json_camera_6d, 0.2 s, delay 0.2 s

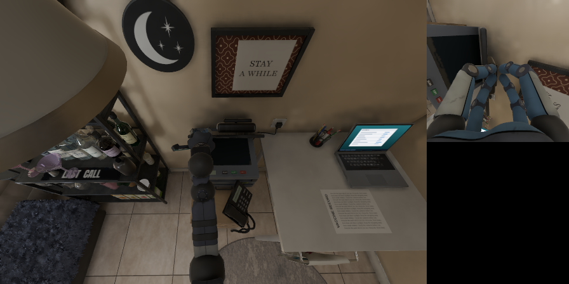R -50 -30 657, -6 -37 93, 67 -70 -24, 12, tips 0 -14 147, 14 0 147, 0 14 146, -14 0 147. Base. Head 0 58. Camera 994, 0 -53 -85
{"arm": {"position": [-0.050, -0.030, 0.657], "rotation": [-0.740, -0.605, -0.295, 0.670, -0.703, -0.238], "gripper": 0.012, "thumb": [0.000, -0.014, 0.147], "index": [0.014, 0.000, 0.147], "middle": [0.000, 0.014, 0.146], "ring": [-0.014, 0.000, 0.147]}, "base": [0.000, 0.000, 0.000], "head": [0.001, 1.014]}

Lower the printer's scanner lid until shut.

{"arm": {"position": [-0.046, -0.089, 0.707], "rotation": [-0.729, -0.619, -0.293, 0.682, -0.692, -0.238], "gripper": 0.012, "thumb": [0.000, -0.015, 0.147], "index": [0.015, 0.000, 0.147], "middle": [0.000, 0.014, 0.147], "ring": [-0.015, 0.000, 0.147]}, "base": [0.000, 0.000, 0.000], "head": [0.000, 1.014]}
